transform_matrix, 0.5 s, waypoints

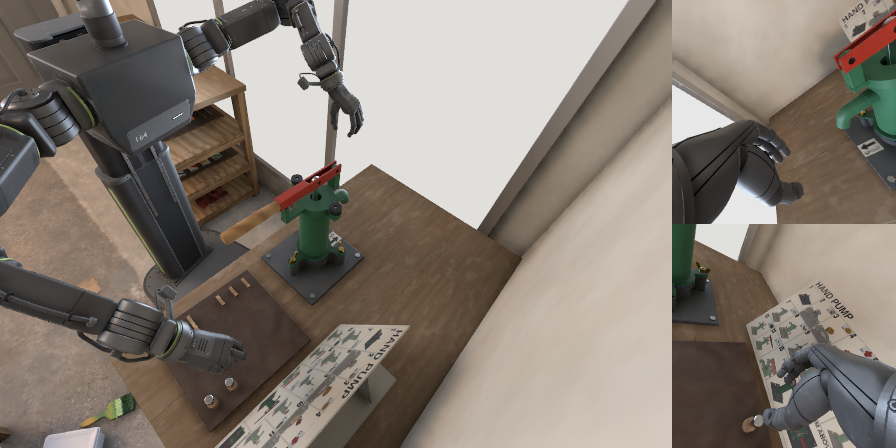R 602 -340 167, -1 6 -100, 91 42 2, 40, tips 13 13 105, 20 66 106, 5 65 105, -8 34 55, -18 33 50. L 524 269 316, 0 0 -100, -100 1 0, 35, tips 12 -16 105, 18 -63 105, 3 -63 105, -10 -63 102, -23 -64 91. Base. Camera 855 -434 839, -26 58 -77, 87 49 7
right matrix: -0.424 0.906 -0.010 0.602 0.904 0.423 0.063 -0.340 0.061 0.018 -0.998 0.167; gripper: 0.040; thumb: 0.013 0.013 0.105; index: 0.020 0.066 0.106; middle: 0.005 0.065 0.105; ring: -0.008 0.034 0.055; little: -0.018 0.033 0.050
left matrix: -0.014 -1.000 0.003 0.524 -1.000 0.014 -0.004 0.269 0.004 -0.003 -1.000 0.316; gripper: 0.035; thumb: 0.012 -0.016 0.105; index: 0.018 -0.063 0.105; middle: 0.003 -0.063 0.105; ring: -0.010 -0.063 0.102; little: -0.023 -0.064 0.091
base: 0.000 0.000 0.000

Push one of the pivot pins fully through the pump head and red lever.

right matrix: -0.544 0.839 0.002 0.612 0.839 0.544 -0.003 -0.363 -0.004 0.000 -1.000 0.083; gripper: 0.041; thumb: 0.012 0.012 0.105; index: 0.020 0.065 0.106; little: -0.018 0.032 0.050
left matrix: -0.002 -1.000 -0.004 0.523 -1.000 0.002 0.000 0.279 0.000 0.004 -1.000 0.310; thumb: 0.012 -0.016 0.104; index: 0.018 -0.062 0.106; ring: -0.010 -0.063 0.101
